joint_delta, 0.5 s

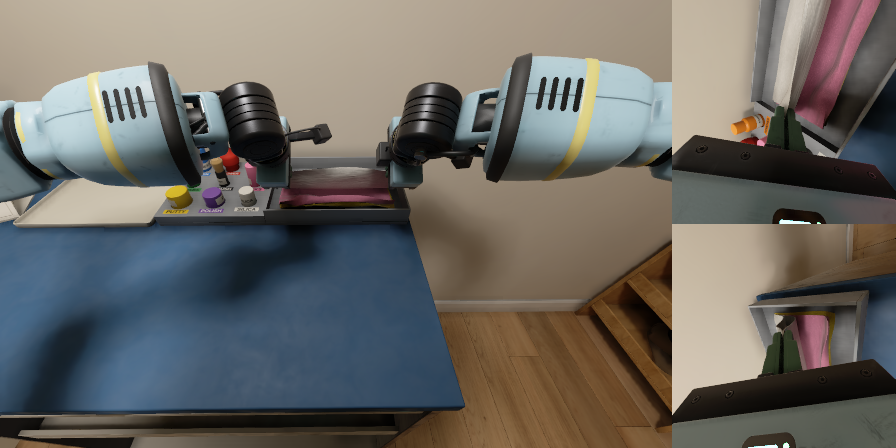R joints 138 27 -106 94 -116 65 -14, 673 -115 89, 65 1 -76, -76 0 -65, 2. L joints 132 26 -99 92 61 -70 -16, 674 103 88, 65 -1 -76, -76 0 -65, 2. Torso joints 335. Base. Head 0 45. Camera 219 0 387, 71 0 -71, 0 -100 0

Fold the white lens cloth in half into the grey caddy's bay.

R480516476574416503587498 L484519466573431507582498 B500500500
